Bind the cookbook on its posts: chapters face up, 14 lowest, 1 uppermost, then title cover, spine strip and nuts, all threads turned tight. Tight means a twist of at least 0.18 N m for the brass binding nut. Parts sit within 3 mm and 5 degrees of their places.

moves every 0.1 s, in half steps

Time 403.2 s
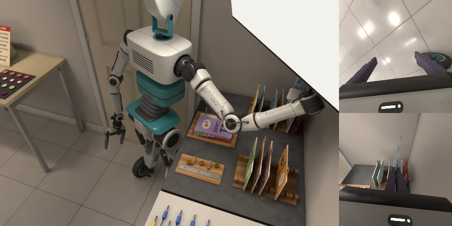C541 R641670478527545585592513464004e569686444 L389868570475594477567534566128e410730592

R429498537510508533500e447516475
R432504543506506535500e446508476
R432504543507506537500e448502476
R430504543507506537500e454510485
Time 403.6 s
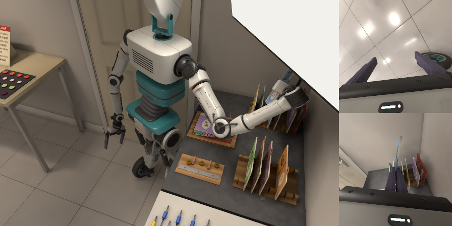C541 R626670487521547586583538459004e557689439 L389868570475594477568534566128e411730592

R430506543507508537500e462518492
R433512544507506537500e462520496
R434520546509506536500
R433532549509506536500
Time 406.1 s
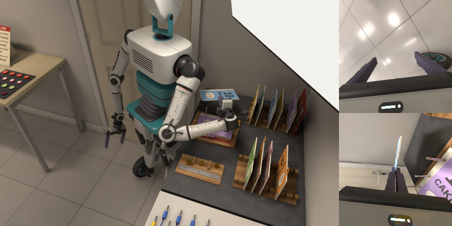C541 R569720528497524597501597476004e496716458 L390868571475594478569534564128e413730595

L501500502 B500500447
B500500438
B500500433
B500500433
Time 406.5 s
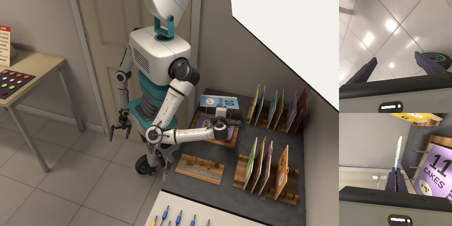C541 R565720511516524596496597476004e481716456 L397868588471594483580534550128e423730606

B500500437
B500500446
B500500459
B500500475
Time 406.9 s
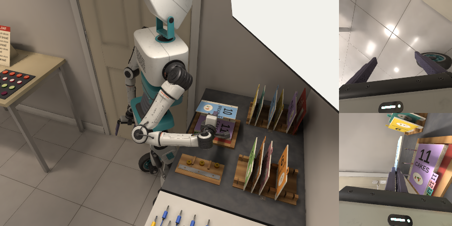C541 R559720497531524592493597477004e467716457 L406868600469594488587534537128e435730614

B500500490
R501500502 L499500498
hold
hold
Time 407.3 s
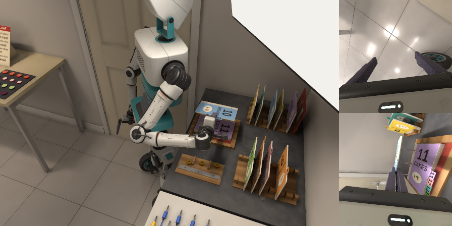C541 R558720495533524591492597477004e465716457 L407868602468594489588534534128e436730615

hold
R503520501
R504540503
R504542503
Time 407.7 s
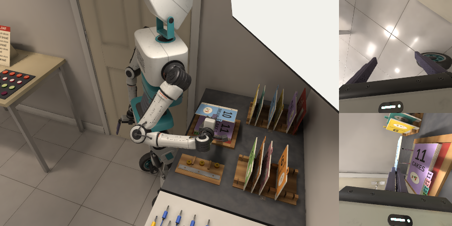C541 R559724496533524591492597477004e466717458 L407868602468594489588534534128e436730615

R501538502
R500546500
R500558500
R500560500
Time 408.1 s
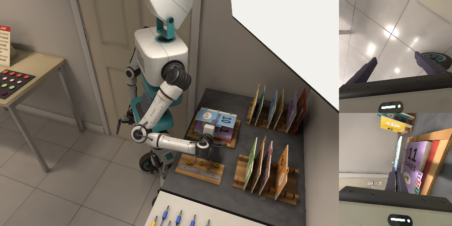C541 R559733496533524591492597478004e466719461 L407868602468594489588534534128e436730615

R500556500
R500534500
hold
hold
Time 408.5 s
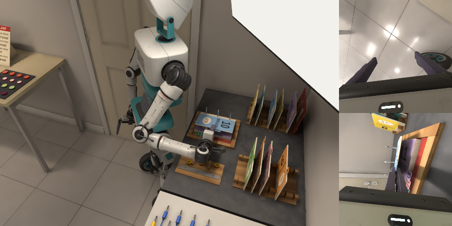C541 R559742496533524591492597478004e467720462 L407868602468594489588534534128e436730615

R499500498500500500538
hold
R500500500
hold
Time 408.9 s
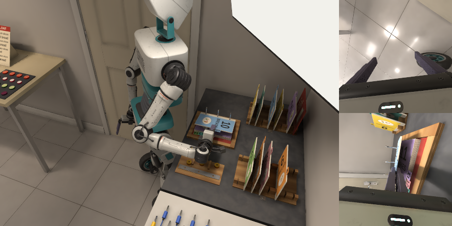C541 R559742496533524591492597478004e467720462 L407868602468594489588534534128e436730615

hold
hold
R498500496
R492498479
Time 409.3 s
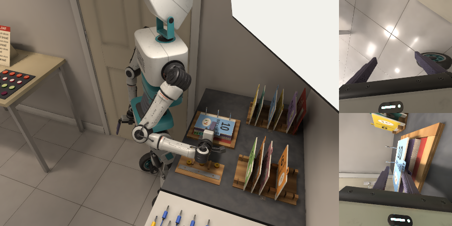C541 R559742496533524591492597478042e467720462 L407868602468594489588534534128e436730615

R486490462
R489456468e496488482
R497420486500498500500e497486479
R514406511496492496500
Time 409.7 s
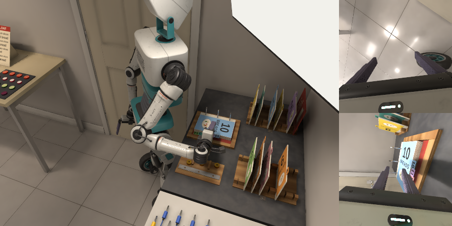C541 R557736490533524591492597477042e466717458 L407868602468594489588534534128e436730615

R533412531493488490495
R552434548490482485500
R565454559486476480492
R571466563485472478500
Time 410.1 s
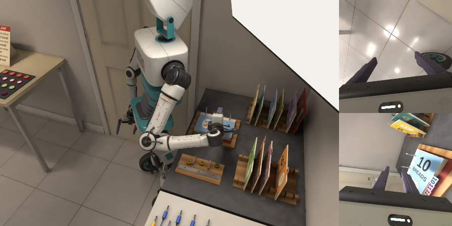C541 R567718499522529593506595469042e481719447 L407868602468594489588534534128e436730614

R572468565485474478500
R572468565483476479497
R574470564483474479494
R574472564483474479500e651472477
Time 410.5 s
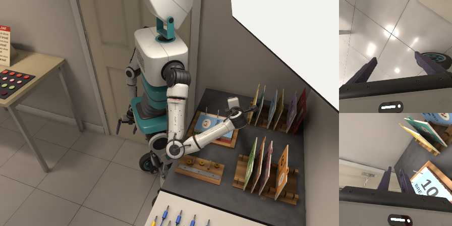C541 R583711514508539592528588461028e512718436 L407868602468594489588534534128e436730614

R573472562483474479497e647462490
R569474558483476479500e639452501
R565478550480476478500e626450516
R557484543480476481500e613454531
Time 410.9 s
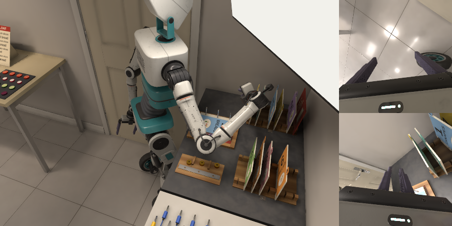C541 R597705526496551586549576457025e543708436 L407868602468594489588534534128e436730615

R550488538476478483500e601458542
R544496530474480484500
R536500523472480485497
R528504515471480486500
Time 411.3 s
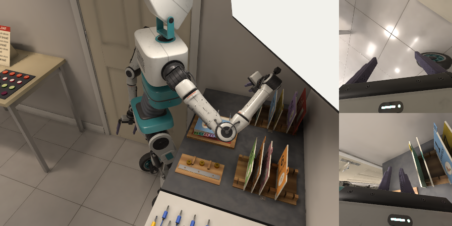C541 R607704533489567573564561453025e563699446 L407868602468594489588534534128e436730615

R523506511469482486500
R520508508470482488500e548454534
R519508506470482488500e542444526
R520508504470482488500e539440525
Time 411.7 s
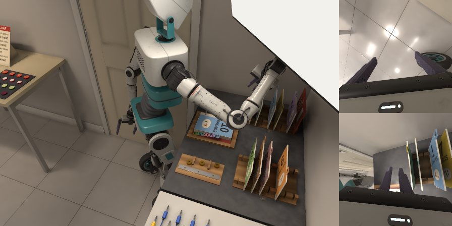C541 R611705535487582556575545451022e574688454 L407868602468594489588534534128e436730615

R521508505470482488500e536438527
R521506505470482488500e532442533
R521504505470482488500e529440537
R522506505470482488500e526442539
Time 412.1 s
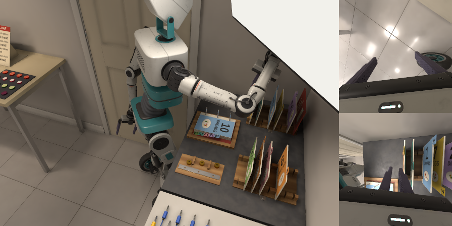C541 R616707536489595530586525455022e582675462 L407868602468594489588534534128e436730615

R522506505469482486500e522442540
R522508505469482486500e518448545
R522514505471484487500e516448541
R515538504480488492500e508470525
